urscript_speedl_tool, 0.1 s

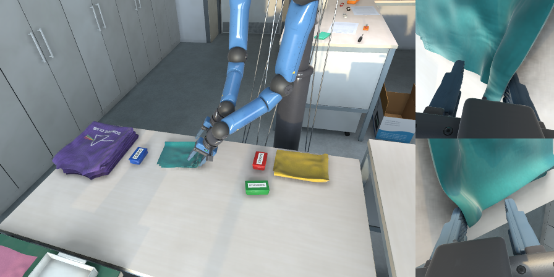R -97 866 1071, -57 82 9, -81 -58 13, 50. L -129 878 931, -57 82 10, 81 57 -13, 50. Base. Camera 1713, -5 63 78, 100 8 0

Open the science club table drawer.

speedl(in_tool([0.002, -0.032, -0.028, 0.00, 0.00, 0.00]), a=5) # right
rq_move(120) # right
speedl(in_tool([0.001, 0.041, -0.034, 0.00, 0.00, 0.00]), a=5) # left
rq_move(118) # left
set_base([0.000, 0.000, 0.00])
